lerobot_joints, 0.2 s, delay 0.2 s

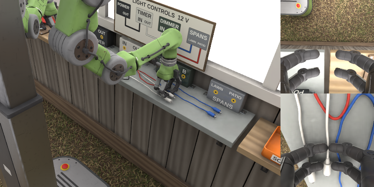R joints 6 -20 52 65 135 119 141, 446 -255 0, -1 -8 -100, 99 -14 0, 0, tips 18 -6 131, 18 10 131, -18 14 130, -18 -15 131. L joints 38 -22 50 86 117 152 -11, 353 410 88, 0 0 -100, 0 100 0, 25, tips 18 21 131, 18 -21 131, -18 -21 131, -18 21 131. Torso joints 747. Base. Camera -416 -766 760, 63 48 -61, 64 -76 7
{"right_j1.pos": 5.9, "right_j2.pos": -19.7, "right_j3.pos": 51.6, "right_j4.pos": 64.8, "right_j5.pos": 134.9, "right_j6.pos": 119.3, "right_j7.pos": 141.1, "right_grip.pos": 0, "right_thumb_x.pos": 18.4, "right_thumb_y.pos": -6.0, "right_thumb_z.pos": 131.2, "right_index_x.pos": 18.4, "right_index_y.pos": 9.7, "right_index_z.pos": 131.2, "right_middle_x.pos": -18.4, "right_middle_y.pos": 14.0, "right_middle_z.pos": 130.2, "right_ring_x.pos": -18.4, "right_ring_y.pos": -14.8, "right_ring_z.pos": 130.9, "left_j1.pos": 37.8, "left_j2.pos": -21.6, "left_j3.pos": 50.4, "left_j4.pos": 85.6, "left_j5.pos": 116.8, "left_j6.pos": 151.5, "left_j7.pos": -11.0, "left_grip.pos": 20, "left_thumb_x.pos": 18.4, "left_thumb_y.pos": 20.7, "left_thumb_z.pos": 130.7, "left_index_x.pos": 18.4, "left_index_y.pos": -20.8, "left_index_z.pos": 130.8, "left_middle_x.pos": -18.4, "left_middle_y.pos": -20.8, "left_middle_z.pos": 130.8, "left_ring_x.pos": -18.4, "left_ring_y.pos": 20.9, "left_ring_z.pos": 130.8, "t1.pos": 747.2, "forward.pos": 0.0, "left.pos": 0.0, "turn_left.pos": 0.0}

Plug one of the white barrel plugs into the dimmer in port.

{"right_j1.pos": 5.8, "right_j2.pos": -20.3, "right_j3.pos": 52.7, "right_j4.pos": 65.1, "right_j5.pos": 134.2, "right_j6.pos": 120.4, "right_j7.pos": 139.9, "right_grip.pos": 0, "right_thumb_x.pos": 18.4, "right_thumb_y.pos": 9.1, "right_thumb_z.pos": 117.5, "right_index_x.pos": 18.4, "right_index_y.pos": -17.3, "right_index_z.pos": 110.6, "right_middle_x.pos": -18.4, "right_middle_y.pos": -10.5, "right_middle_z.pos": 112.6, "right_ring_x.pos": -18.4, "right_ring_y.pos": 11.2, "right_ring_z.pos": 112.8, "left_j1.pos": 37.8, "left_j2.pos": -21.7, "left_j3.pos": 50.4, "left_j4.pos": 85.6, "left_j5.pos": 116.7, "left_j6.pos": 151.6, "left_j7.pos": -11.0, "left_grip.pos": 20, "left_thumb_x.pos": 18.4, "left_thumb_y.pos": 20.7, "left_thumb_z.pos": 131.0, "left_index_x.pos": 18.4, "left_index_y.pos": -21.1, "left_index_z.pos": 131.0, "left_middle_x.pos": -18.4, "left_middle_y.pos": -21.1, "left_middle_z.pos": 131.0, "left_ring_x.pos": -18.4, "left_ring_y.pos": 21.1, "left_ring_z.pos": 131.0, "t1.pos": 747.1, "forward.pos": 0.1, "left.pos": -0.1, "turn_left.pos": 0.0}
